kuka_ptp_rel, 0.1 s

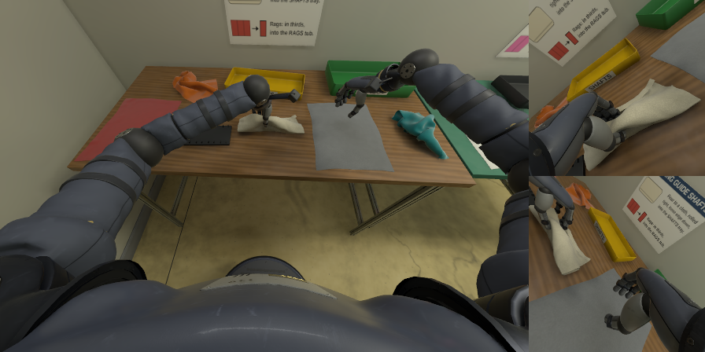R joints 76 50 -71 82 81 -55 -2, 662 -252 951, 7 5 -100, 85 53 8, 45, tips 15 17 124, 21 77 125, 4 77 125, -12 77 122, -28 79 110. L joints 68 17 -70 82 35 -78 60, 652 24 893, 3 -3 -100, -100 2 -3, 14, tips 15 -32 124, 21 -61 125, 4 -61 125, -13 -72 122, -28 -58 110. Torso joints 654. Base. Head 3 58. Camera 119 3 1351, 53 3 -85, 5 -100 0

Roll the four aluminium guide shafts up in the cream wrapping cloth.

R: GRIP(45.1)
L: PTP_REL {A1 -0.25, A2 0.02, A3 -0.10, A4 -0.07, A5 -0.21, A6 0.25, A7 0.07}
L: GRIP(13.3)
